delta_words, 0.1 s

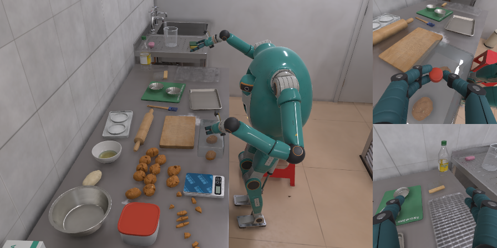R 61 808 2163, -83 47 30, 35 1 94, 122, tips 0 -70 146, 12 69 147, -12 69 147. L 128 942 1332, -31 61 73, 92 -1 39, 18, tips 0 22 145, 12 -13 146, -12 -14 146. Base. Camera 1078, 0 56 83, 100 1 0

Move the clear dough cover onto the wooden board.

R right 0 close 1t500500499i500500500m500500500 L up 24 tipaway 0 close 15t500480492i500514495m500515495
